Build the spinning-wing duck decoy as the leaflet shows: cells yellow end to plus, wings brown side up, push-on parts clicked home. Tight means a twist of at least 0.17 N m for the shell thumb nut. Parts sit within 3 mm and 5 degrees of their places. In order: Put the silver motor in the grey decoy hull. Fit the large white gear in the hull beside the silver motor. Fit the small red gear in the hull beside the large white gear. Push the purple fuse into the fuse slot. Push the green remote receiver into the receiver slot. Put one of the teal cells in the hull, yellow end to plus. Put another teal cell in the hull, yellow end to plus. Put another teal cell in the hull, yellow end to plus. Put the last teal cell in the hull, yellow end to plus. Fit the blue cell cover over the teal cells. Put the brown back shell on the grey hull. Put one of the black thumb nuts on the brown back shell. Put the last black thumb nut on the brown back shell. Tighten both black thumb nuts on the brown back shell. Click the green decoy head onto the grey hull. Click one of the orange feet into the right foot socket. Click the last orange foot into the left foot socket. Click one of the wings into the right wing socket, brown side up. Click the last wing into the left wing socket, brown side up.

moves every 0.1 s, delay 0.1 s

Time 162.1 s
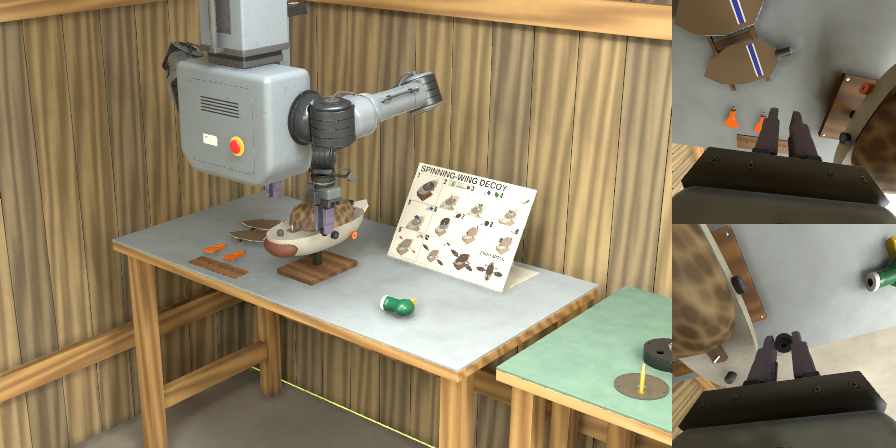C520 R488743913500600500568500427023e549643896 L453746990500600500574500433018e389641991

R458489530500494501500
R462494532500495500500
R477500527
R493504519
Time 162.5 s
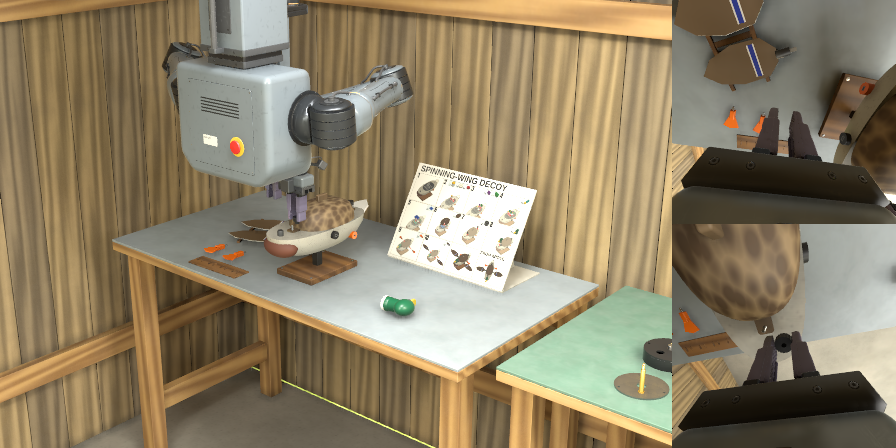C520 R472739924500600499574500432023e536642904 L453745990500600500574500433018e389640991

R501504510
R500502504
hold
hold
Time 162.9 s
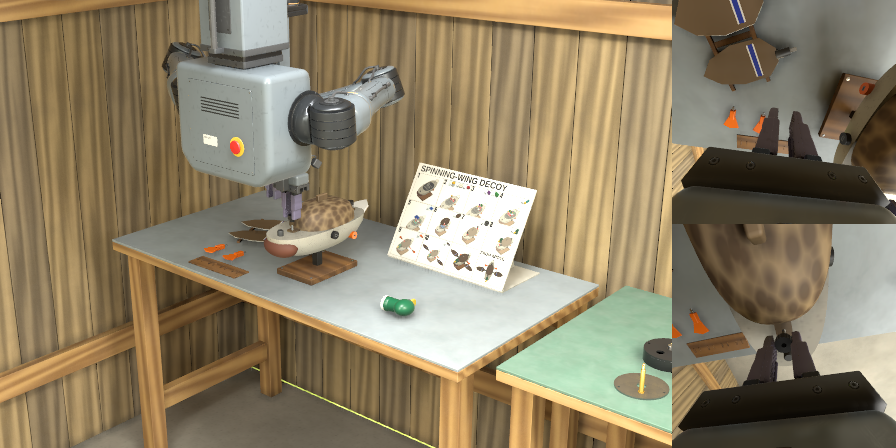C520 R470741930500600500574500433023e532643905 L453745990500600500574500433018e389640991

R500501499501500500500
R500502498
R499503498
R499504500
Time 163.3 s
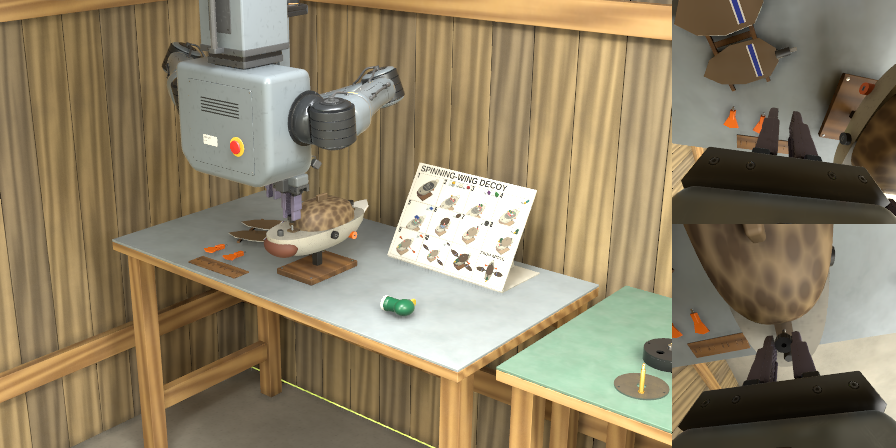C520 R470741929500600501574500433023e532643905 L453745990500600500574500433018e389640991

R500506500
R500508500
R500509500
R500509500
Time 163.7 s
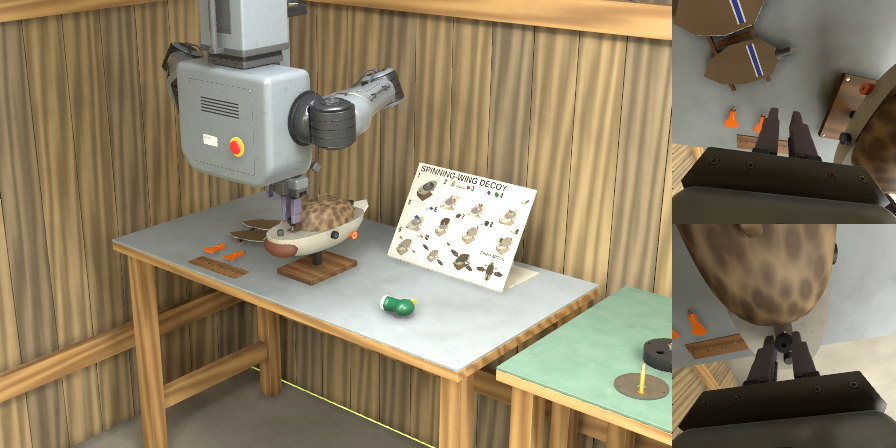C520 R469744929500600501574500433023e532645906 L454745990500600500574500433018e389640991

R500506499
hold
hold
R500502499500500500510 L510493497500492500482
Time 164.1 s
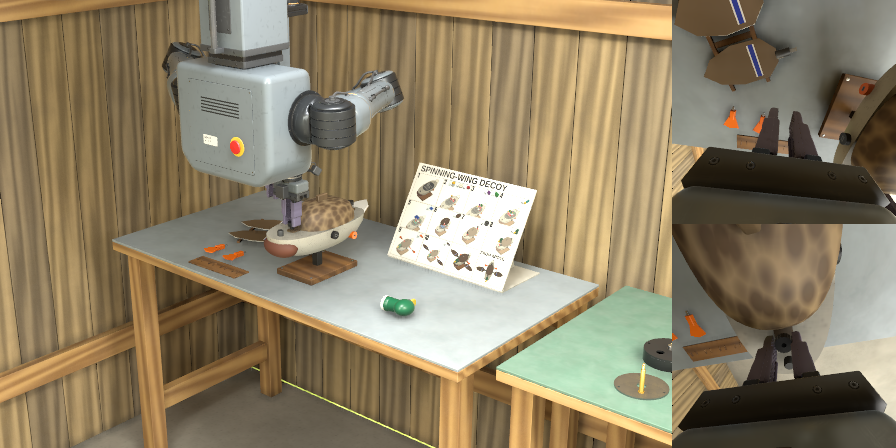C520 R470746929500600501574501432023e532646906 L454745990500600500574500433018e389640991

R499502499500500500507 L521485494500483500500
L530482492500469500500
L533483491500455500500
R501500500 L534485491500449500500
